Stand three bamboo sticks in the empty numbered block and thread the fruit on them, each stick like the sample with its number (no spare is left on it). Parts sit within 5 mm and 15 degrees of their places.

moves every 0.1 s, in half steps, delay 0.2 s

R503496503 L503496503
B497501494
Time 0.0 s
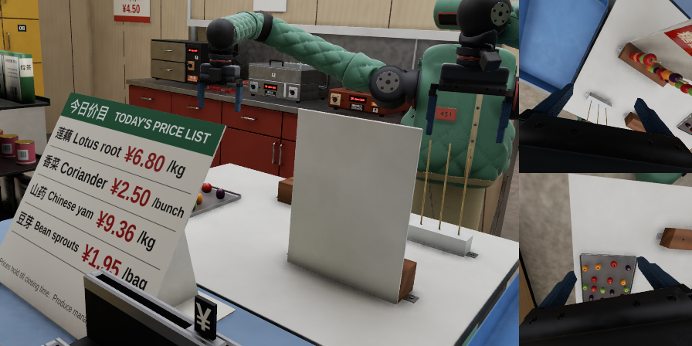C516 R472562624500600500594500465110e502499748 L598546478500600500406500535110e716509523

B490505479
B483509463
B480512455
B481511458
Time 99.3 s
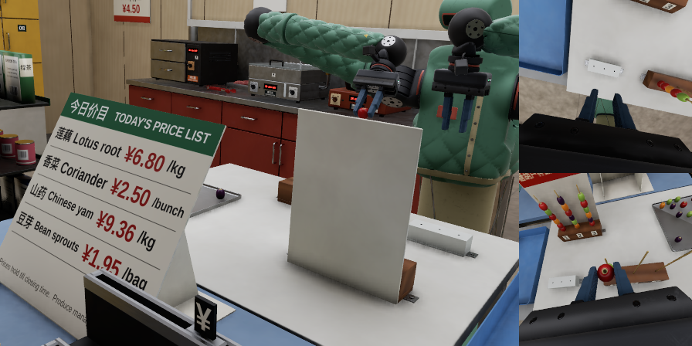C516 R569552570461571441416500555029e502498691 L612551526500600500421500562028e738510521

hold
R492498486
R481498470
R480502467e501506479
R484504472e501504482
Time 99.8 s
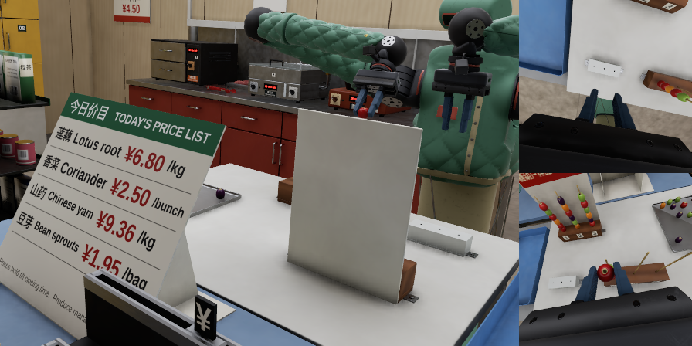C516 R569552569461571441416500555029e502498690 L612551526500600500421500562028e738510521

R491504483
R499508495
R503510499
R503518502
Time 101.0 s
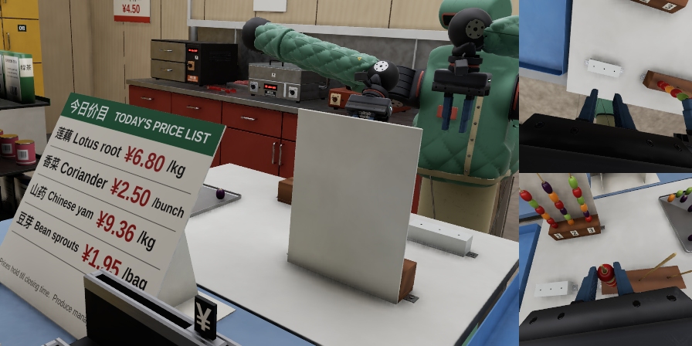C516 R564569562461571441416500555029e501506685 L612551526500600500421500562028e738510521

hold
hold
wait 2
R513486517
R522478537
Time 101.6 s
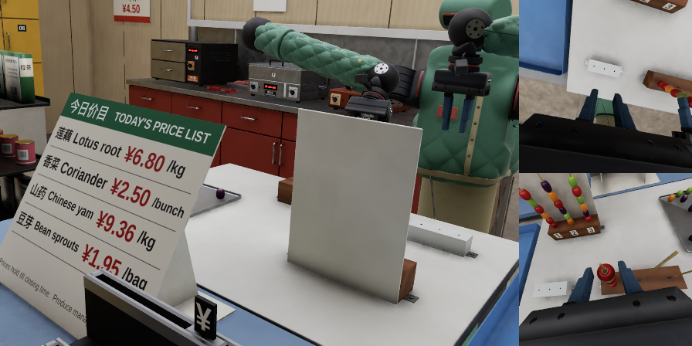C516 R564569562461570441416500555045e501506685 L612551526500600500421500562028e738510521

R512478558
R493484575500502500500
R464498581e482526589
R441510579500504500492
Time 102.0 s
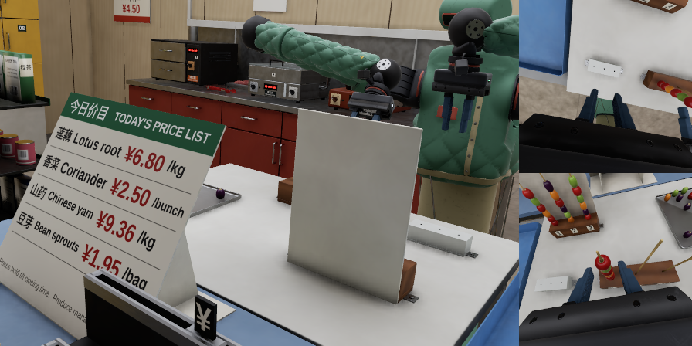C516 R566566572461570441417500555045e499506694 L612551526500600500422500562028e738510521

R430516575500506500500
R423520570
R420520564502506501500
R417522560502506501500e504558607
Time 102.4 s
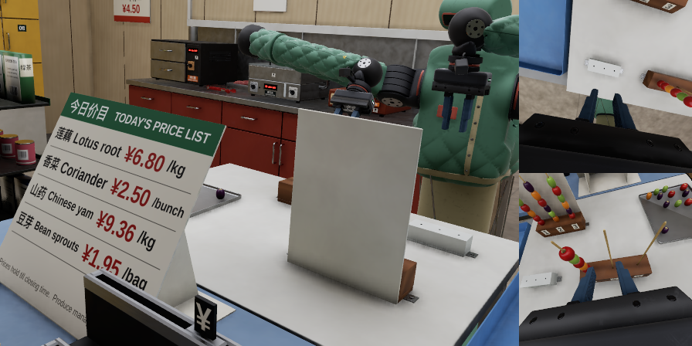C516 R553569589459570442418500558037e495518721 L612551527500600500421500562028e738510521

R415522552500506500500e509554601
R412522545500508500500e512552589
R406526537500508500500
R405526527500508500500
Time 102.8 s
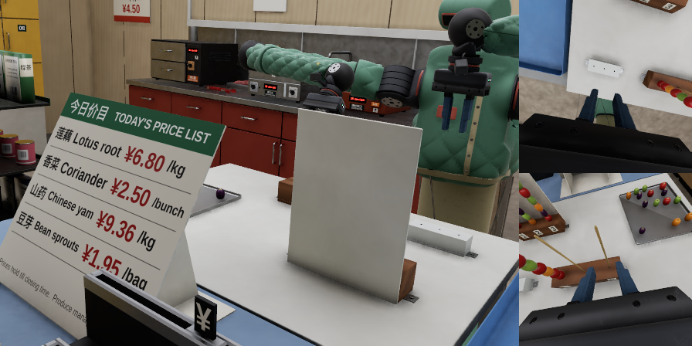C516 R533574601457571444421500561037e498531745 L612551526500600500421500562028e738511521

R400528519500508500500
R402528512499508502500
R404526505499508502500
R402528500502508501500
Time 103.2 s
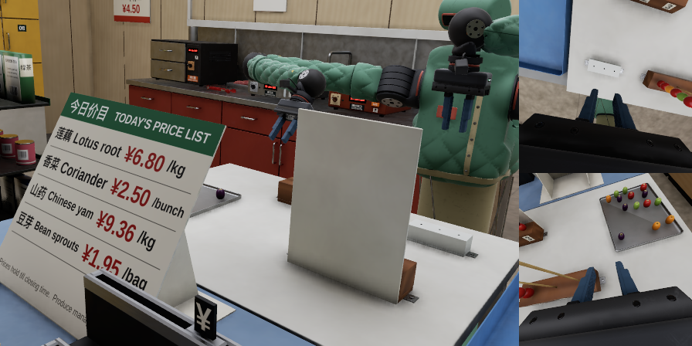C516 R514580606455571446424500565037e500538756 L612551526500600500421500562028e738511521

R402530497500508500500
R401532494499506502500
R405530495499506502500e495492481
R406532493500506500500e491488476
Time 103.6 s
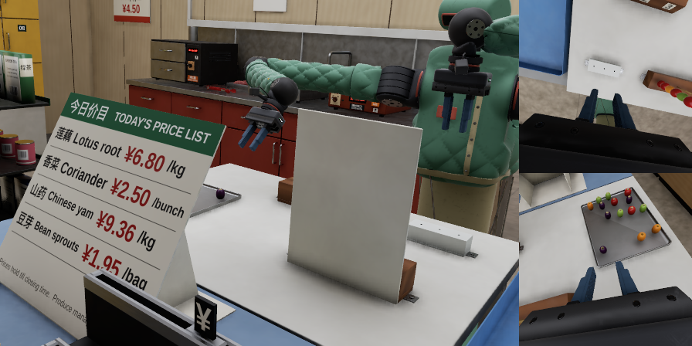C516 R491588606451571449428500569037e501542759 L612551526500600500421500562028e738511521

R405532495499506502500e490490473
R406536497499506502500
R416532501500506500500
R424534503
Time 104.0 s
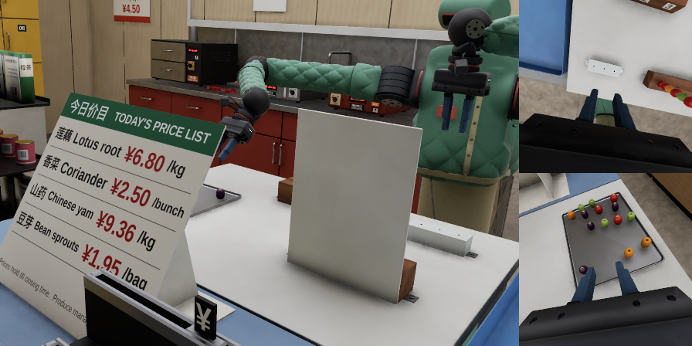C516 R467597605449571452431500573037e500541757 L612551526500600500421500562028e739511521

R447526503499502502500
R465518505499502502500
R481510505
R492504502
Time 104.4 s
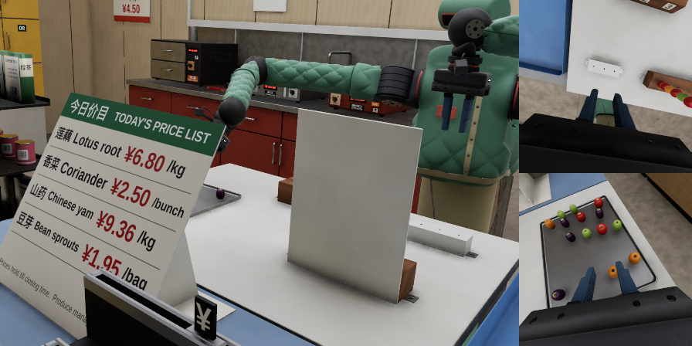C516 R451605605447571453433500575037e499541754 L612551526500600500421500562028e739511521

hold
R502498501
hold
hold
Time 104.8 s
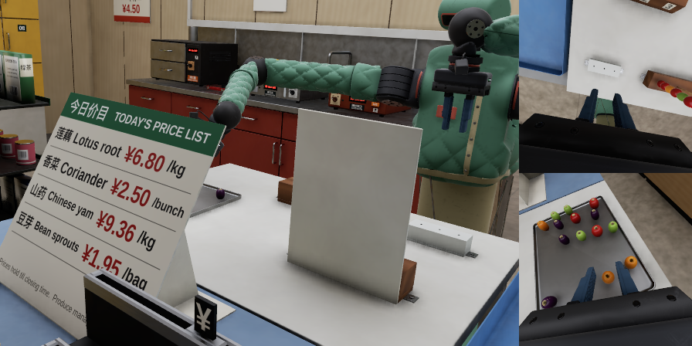C516 R449606605447571453433500575037e499541754 L612551526500600500421500562028e739510521

hold
R504514500
R504532500
R503538499
R503534499
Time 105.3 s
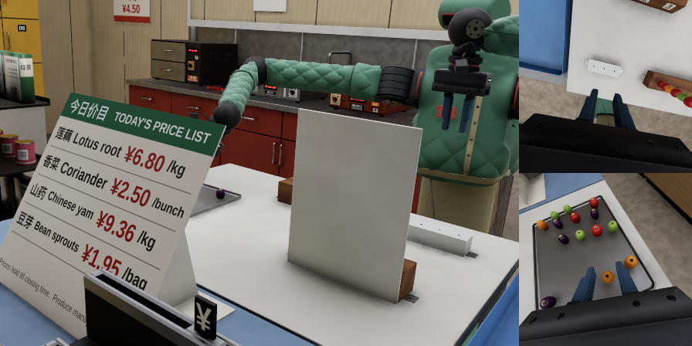C516 R449608605447571453434500575037e499541754 L612551526500600500421500562028e739510521

R504522500
R504508500
hold
hold
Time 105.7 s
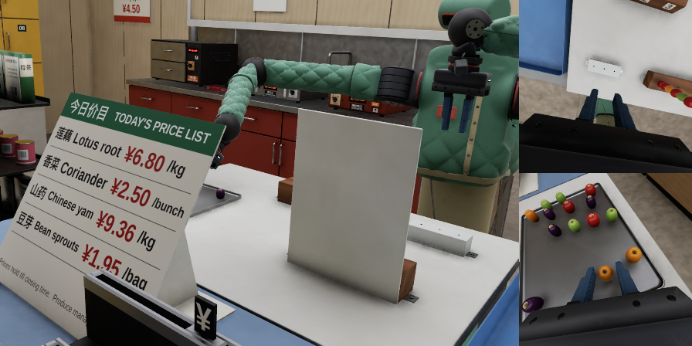C516 R449616605447571453434500575037e499542752 L612551526500600500421500562028e739511521

R502496501500502500485
hold
hold
hold
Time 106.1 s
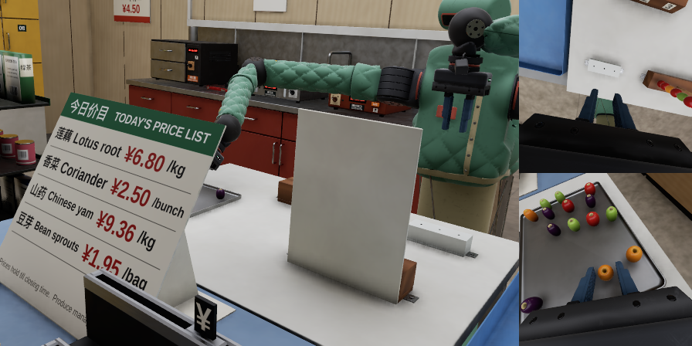C516 R449617605447571453434500575024e498542751 L612551526500600500421500562028e739510521

hold
R503496502500500500497
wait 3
R502472501
R507448500
R528428496500498500500
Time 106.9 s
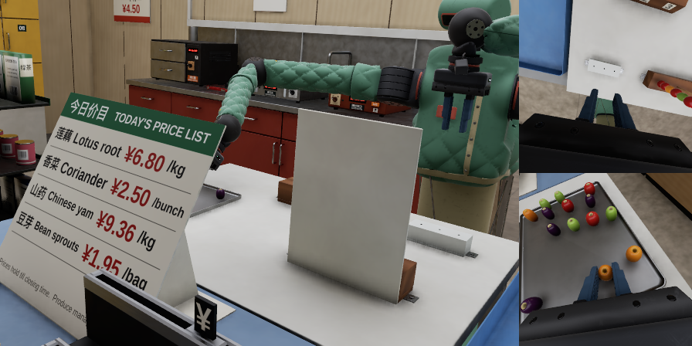C516 R449616605447571454434500575024e499542752 L612551526500600500421500562028e739511521

R553418490500496500500
R577424492500494500500
R595436496500492500500
R600446499500492500500
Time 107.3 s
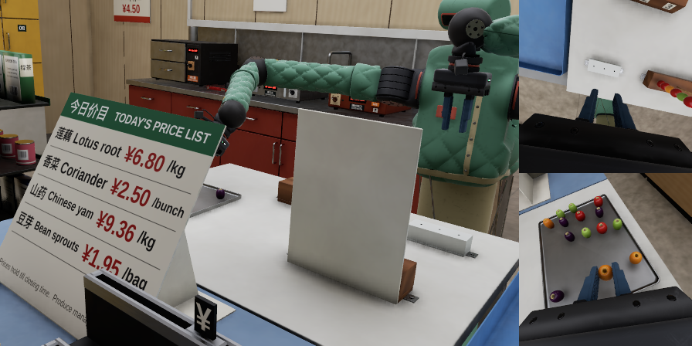C516 R457601604448571452433500574024e500542755 L612551526500600500421500562028e739510521

R601450502500494500500
R601452507500494500500
R604452509500492500500
R604452509500492500500
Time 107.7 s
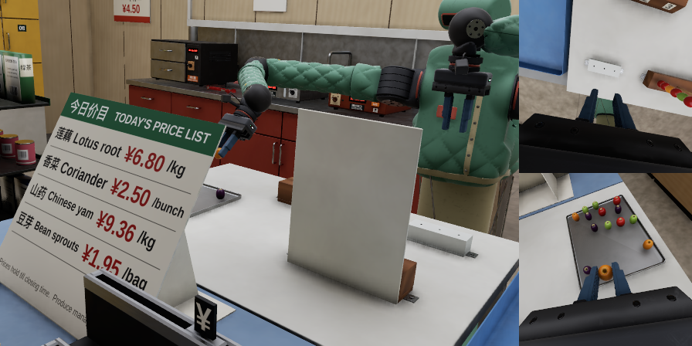C516 R479589604450571450429500570024e501542759 L612551526500600500421500562028e739511521

R604452506500492500500
R604448501500492500500
R600448499500494500500e491472469
R601448495501492498500
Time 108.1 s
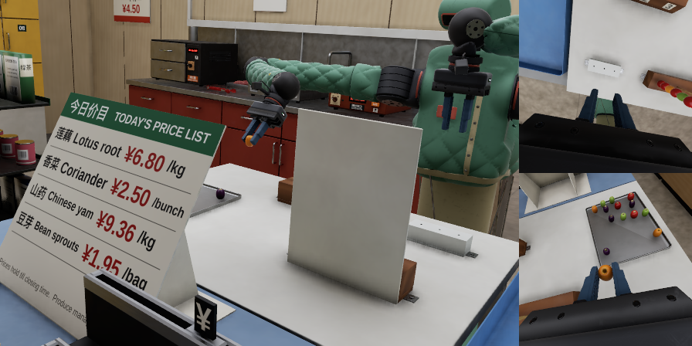C516 R501579606453570447425500566024e501541758 L612551526500600500421500562028e738511521

R600446488500492500500
R601446479500492500500
R597442470500492500500
R590446458501492498500e485438407
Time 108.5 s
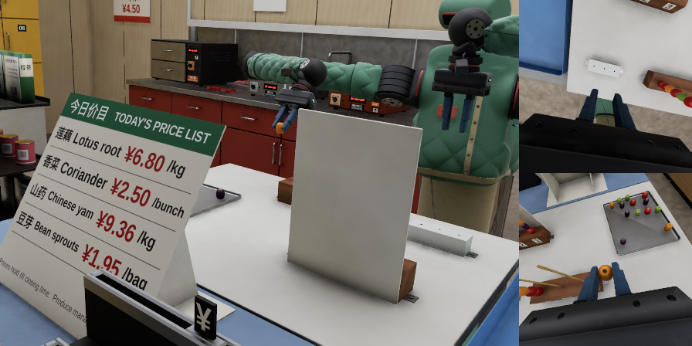C516 R520570605456570445422500562024e499536753 L612551526500600500421500562028e738510521

R586448449501492498500e490430396
R579450442500494500500e494430394
R567456442500494500500e499438400
R549468453
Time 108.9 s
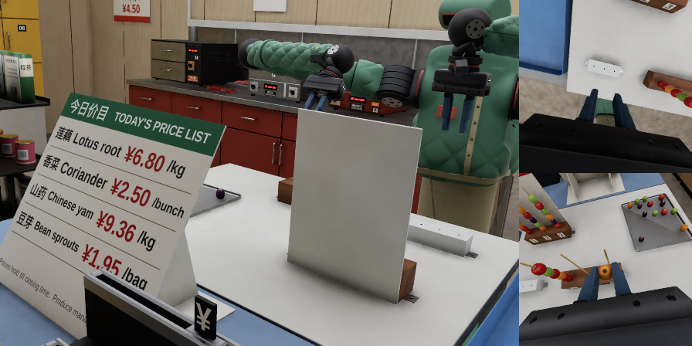C516 R542557594460571442418500557024e496519729 L612551526500600500421500562028e738510521

R537480466
R525488482500498500500
R517492491
hold
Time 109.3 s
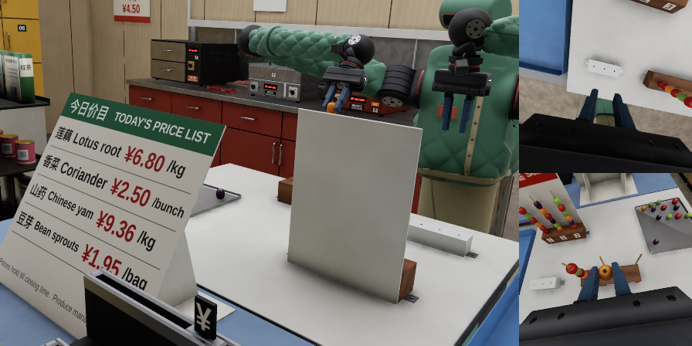C516 R551552585461571441417500556024e497512718 L612551526500600500421500562028e738510521

hold
R504498500
hold
R504496500
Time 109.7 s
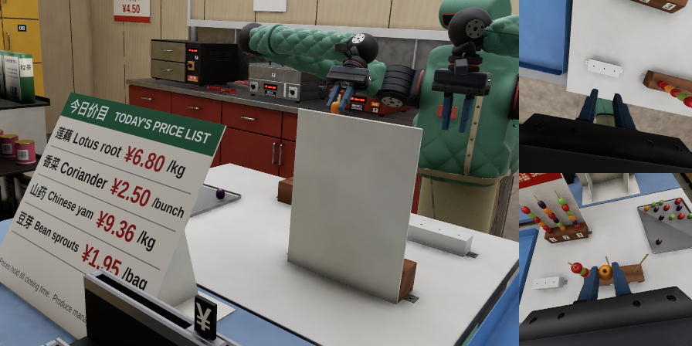C516 R553551584461571441416500555024e497511715 L612551526500600500421500562028e738510521

hold
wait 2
R489498484
R475498469
R474500466
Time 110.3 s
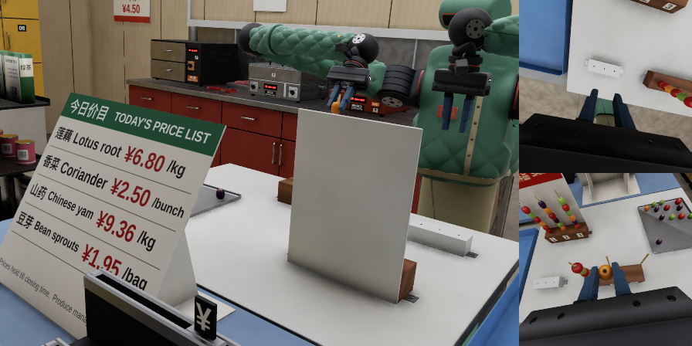C516 R553551583461571441416500555024e497511714 L612551526500600500421500562028e738510521

R478502471
R490504482
R499506495
R503512502
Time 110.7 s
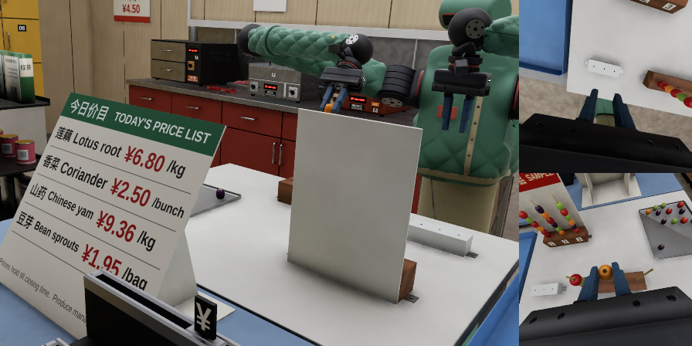C516 R547552577461571441416500555024e496511712 L612551526500600500421500562028e738510521

R503518502e498506492
R502534501e497510489
R504550500e495520485
R504572500e492530481
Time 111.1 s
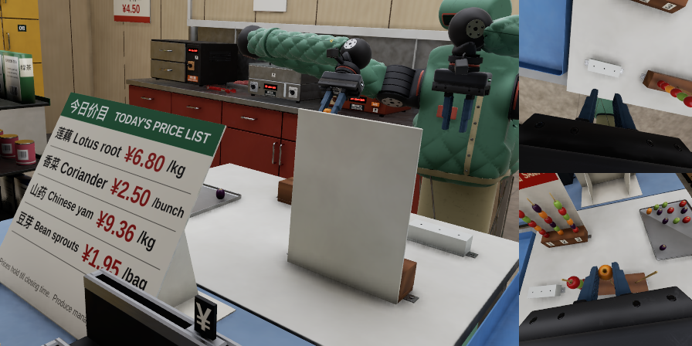C516 R547557576461571441416500555024e496513711 L612551527500600500421500562028e738510521

R504590500e492536479
R506596501e491540476
R506598501e492542474
R506596501e493542473
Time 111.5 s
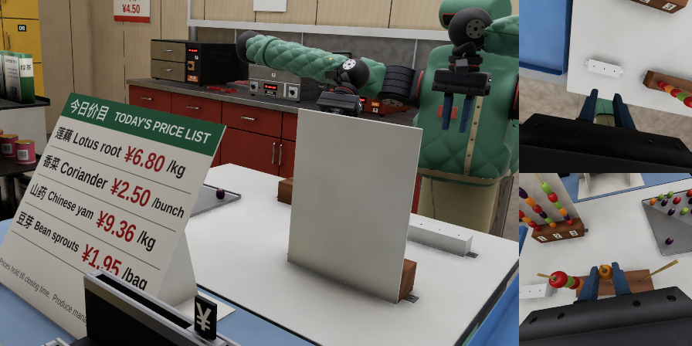C516 R547574576461571441416500555024e494520708 L612551526500600500421500562028e738510521

R506588501e495536474
R503572502
R503554502
R503532502
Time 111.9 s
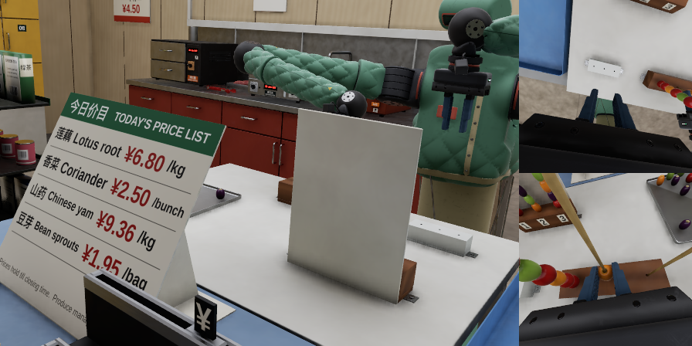C516 R547593576461571441416500555024e494526705 L612551526500600500421500562028e738510521

R504516500499500502517
R504504500
hold
hold
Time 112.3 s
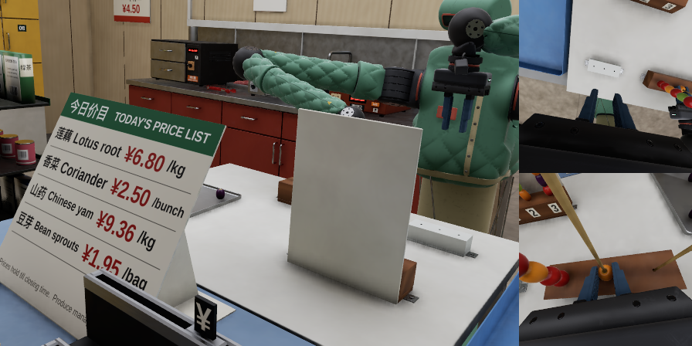C516 R548603576461571441416499555030e493531703 L612551526500600500421500562028e738511521

hold
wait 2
R515486518
R523476539
R507472562500506500500
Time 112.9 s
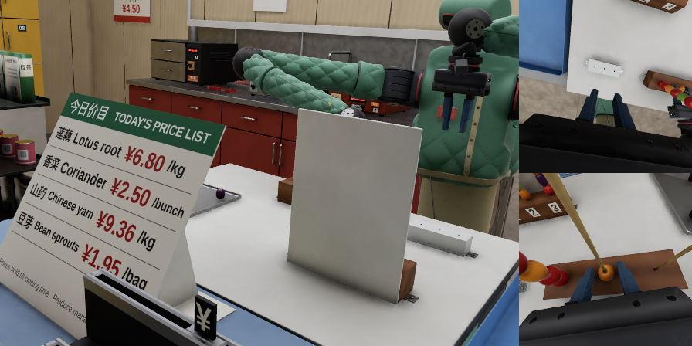C516 R548602576461571441416499555041e493531704 L612551526500600500421500562028e738511521

R481476579500512500500e498506578
R450486584500518500500e501512596
R424492580500524500495e506522599
R410498572500528500500e510524592
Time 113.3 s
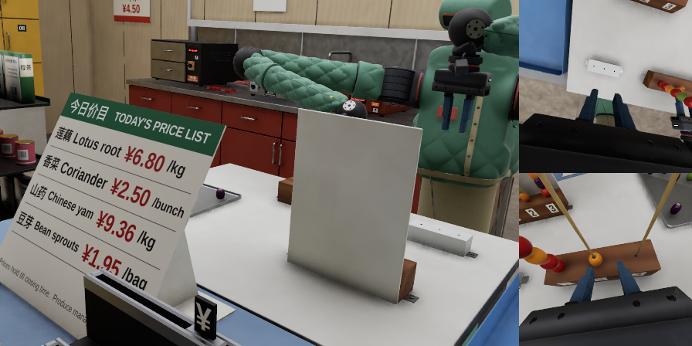C516 R548598588458570442419500558041e493531715 L612551526500600500421500562028e738511521

R405502562500532500500
R399502549500536500500
R396500533502538501500
R396504517502538501500
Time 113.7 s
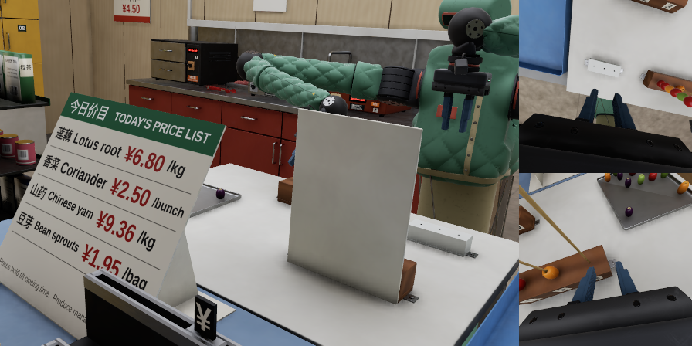C516 R526598606446571454435501576036e496538741 L612551526500600500421500562028e738510521

R400504503500538500500e496492476
R401504487500538500500e490484454
R402502474499538502500e488484435
R404504466501538503500e486484417
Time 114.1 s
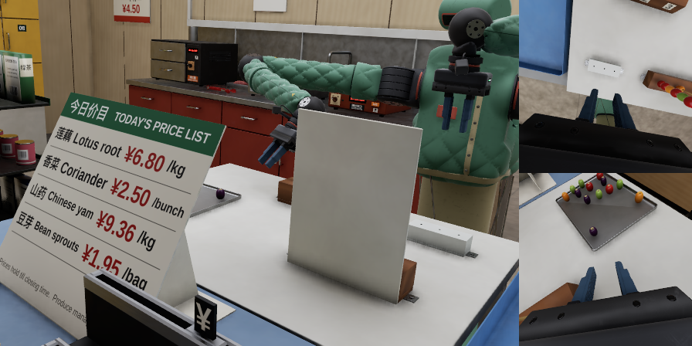C516 R502599608436571471460500592036e496537740 L612551526500600500421500562028e738510521

R405504457501536503500e487484408
R406502451500534500500
R405502448500534500500
R407502445499532502500
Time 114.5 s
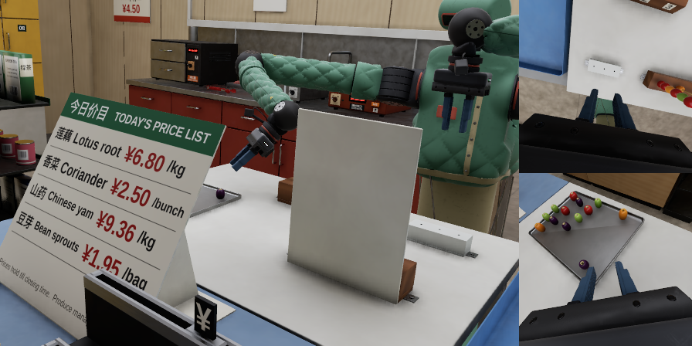C516 R480601600430571491487500599036e493534724 L612551526500600500421500562028e738510521

R412502445499528502500e499490397
R410502444499528502500
R411502447499526502500
R415504452500522500500
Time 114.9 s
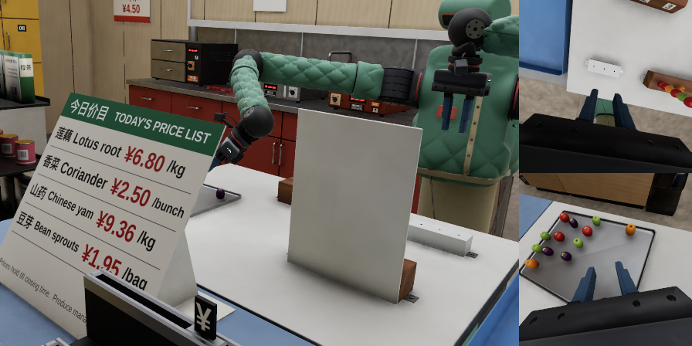C516 R458603588430571508511500599036e493532705 L612551526500600500421500562028e739510521

R419504456500520500500
R438504468499516502500
R459504478499510502500e510510436
R478502487499506502500e509504450
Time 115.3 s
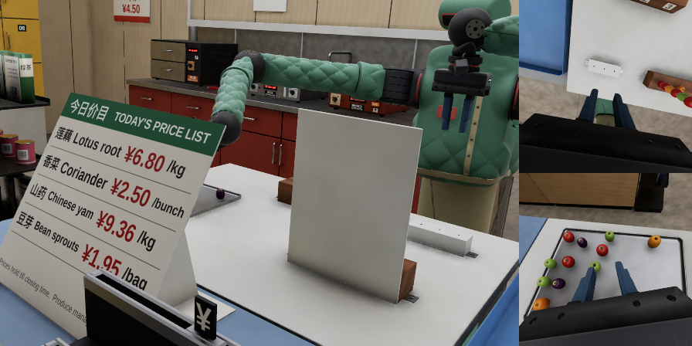C516 R439605578433571520528499596036e494534689 L612551526500600500421500562028e739510521

R491500492e506508462
R499498497
R500498500
hold
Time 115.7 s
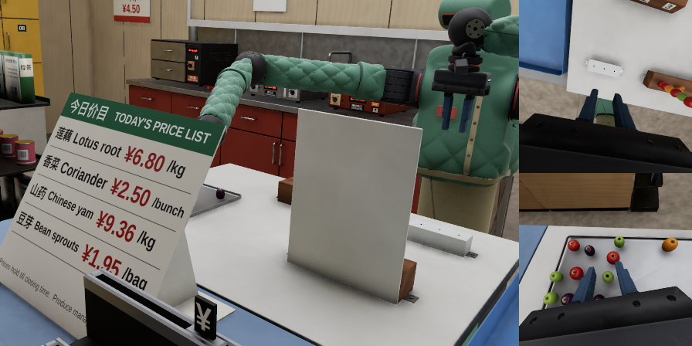C516 R434607576433571523532500595036e495534685 L612551526500600500421500562028e739510521

hold
hold
R503514499
R503532499
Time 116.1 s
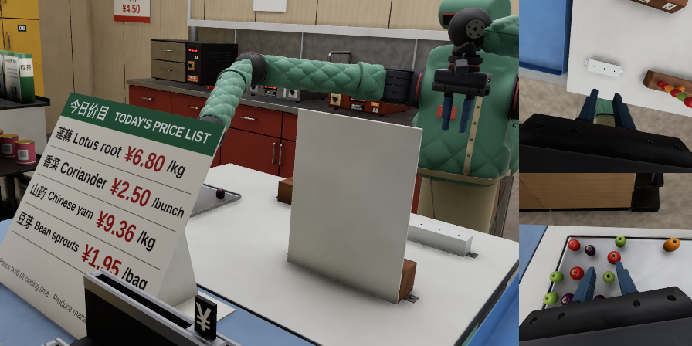C516 R434607576433571522532500595036e495534685 L612551526500600500421500562028e739510521

R502538501
R502534501
R502522501
R503510502
